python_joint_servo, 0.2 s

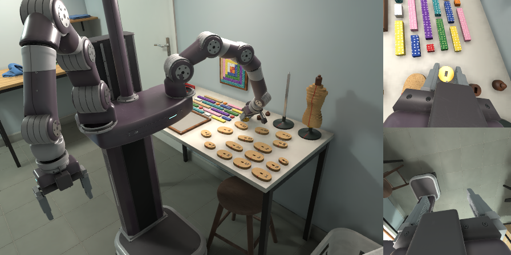R joints 41 14 17 116 0 32 -41, 307 -400 1006, 0 0 -100, 0 -100 0, 94. L joints 69 60 39 61 -68 46 152, 72 626 780, -63 23 -74, 33 94 1, 39. Torso joints 745. Base. Camera 941 -494 1514, -67 56 -49, 66 75 -6
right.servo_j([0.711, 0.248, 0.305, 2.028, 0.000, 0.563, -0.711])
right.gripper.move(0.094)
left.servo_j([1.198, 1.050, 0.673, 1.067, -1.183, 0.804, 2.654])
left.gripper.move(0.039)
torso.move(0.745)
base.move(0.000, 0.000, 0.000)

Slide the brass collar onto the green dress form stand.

right.servo_j([0.712, 0.248, 0.305, 2.027, 0.001, 0.563, -0.713])
left.servo_j([1.198, 0.978, 0.690, 1.116, -1.181, 0.801, 2.646])
left.gripper.move(0.029)
